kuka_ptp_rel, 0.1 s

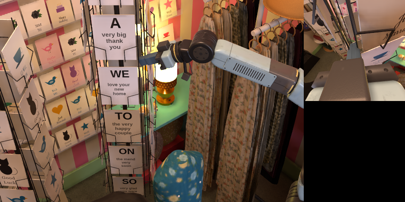R joints -26 -1 11 74 0 42 1, 683 388 1569, 73 54 -42, 59 -81 0, 0. Camera -247 1031 2389, 61 -44 -66, -60 -80 -2

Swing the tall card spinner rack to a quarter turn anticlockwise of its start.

PTP_REL {A1 0.87, A2 -0.36, A3 -1.39, A4 0.41, A5 5.83, A6 0.45, A7 -6.16}
